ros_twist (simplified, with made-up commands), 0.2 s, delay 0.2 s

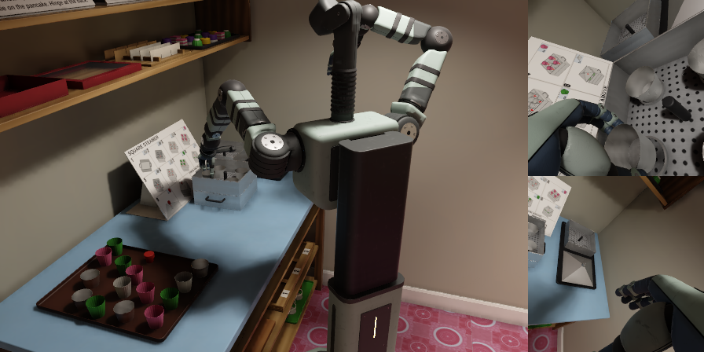R 401 -204 517, -1 0 -100, 100 0 -1, 81, tips 13 -10 103, 18 89 104, 3 90 105, -11 90 102. L 655 219 125, 1 1 -100, -100 -1 -1, 49, tips 12 -7 105, 20 -68 105, 5 -69 106, -9 -34 54. Base. Camera -957 675 863, 84 -36 -42, -41 -91 -3

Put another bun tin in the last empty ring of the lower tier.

right_twist: {linear: {x: 0.000, y: 0.000, z: 0.000}, angular: {x: 0.00, y: 0.00, z: 0.00}}
right_gripper: {position: 0.081}
right_thumb: {thumb_x: 0.000, thumb_y: 0.000, thumb_z: 0.000}
right_index: {index_x: 0.000, index_y: 0.000, index_z: 0.000}
right_middle: {middle_x: 0.000, middle_y: 0.000, middle_z: 0.000}
right_ring: {ring_x: 0.000, ring_y: 0.000, ring_z: 0.000}
left_twist: {linear: {x: 0.010, y: -0.007, z: -0.059}, angular: {x: 0.00, y: 0.00, z: 0.00}}
left_gripper: {position: 0.046}
left_thumb: {thumb_x: 0.000, thumb_y: 0.000, thumb_z: 0.000}
left_index: {index_x: 0.000, index_y: 0.000, index_z: 0.000}
left_middle: {middle_x: 0.000, middle_y: 0.000, middle_z: 0.000}
left_ring: {ring_x: 0.000, ring_y: 0.000, ring_z: 0.000}
cmd_vel: {linear: {x: 0.000, y: 0.000}, angular: {z: 0.00}}
